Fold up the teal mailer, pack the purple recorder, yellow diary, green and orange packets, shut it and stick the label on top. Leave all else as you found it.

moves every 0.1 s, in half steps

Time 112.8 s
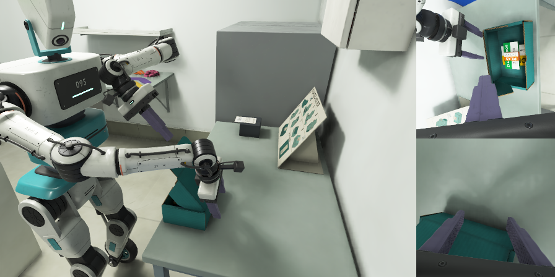C528 R510644413519592534481537409080e423578378 L470595435563576484427565519000e459538514

R482516505502498508500 L506518498500500496500
R468532508505498516500 L512536497498500492500
R474532507503500514500e504504510 L512538497498500492500
R488518503 L510528498498500494500
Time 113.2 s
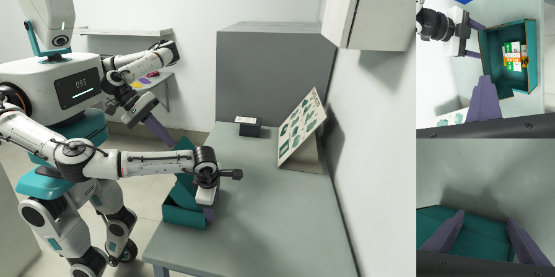C528 R505650414511593536478537410080e424580379 L472601434567572483430569518000e460541513

R496506502 L502522500498500496500
L496524502498500496500
R498502500 L492528502498500496500
L492534502500500496500
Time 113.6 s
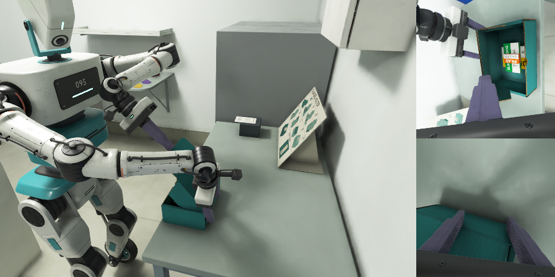C528 R505650414511593535478537410080e424580379 L470605435570569482433572517000e460543511

L494542502500500496500
L494550500498500494500
L496558502498500490500e499526476
L500562502499500488500e497530472
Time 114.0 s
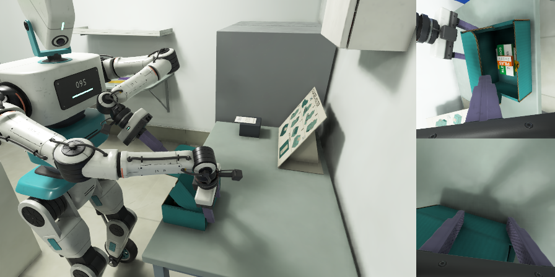C528 R505650414512593535477537410080e424580379 L467613435573565480437576516000e460548507

L504564500499498488500e497536470
L506566500499498488500e497540472
L508560498498500490500
L510548498498500492500
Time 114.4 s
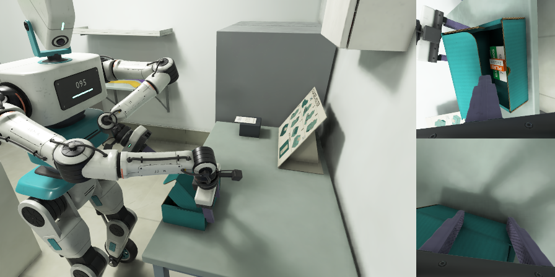C528 R505650414511593536478537410080e424580379 L468626435579558480444582514000e459556501

L508526498498500496500
L502504500500500500500
L490472504503500512500
L480442507507498522540
